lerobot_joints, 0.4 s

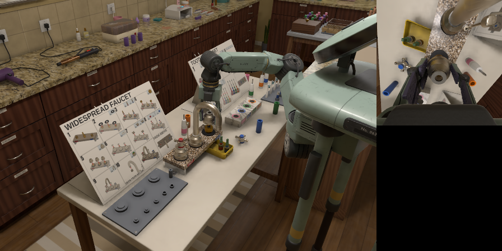R joints 48 113 -67 115 -59 99 131, 593 110 981, 0 0 -100, 84 55 0, 52. Torso joints 580. Base. Camera -210 918 1664, 64 -55 -54, -65 -76 0
{"j1.pos": 48.3, "j2.pos": 113.1, "j3.pos": -67.1, "j4.pos": 115.1, "j5.pos": -59.0, "j6.pos": 98.9, "j7.pos": 131.0, "grip.pos": 44, "t1.pos": 580.1, "forward.pos": 0.0, "left.pos": 0.0, "turn_left.pos": 0.0}

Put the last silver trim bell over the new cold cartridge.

{"j1.pos": 48.4, "j2.pos": 112.6, "j3.pos": -68.0, "j4.pos": 115.9, "j5.pos": -59.7, "j6.pos": 98.1, "j7.pos": 131.2, "grip.pos": 35, "t1.pos": 580.1, "forward.pos": 0.1, "left.pos": 0.0, "turn_left.pos": 0.0}
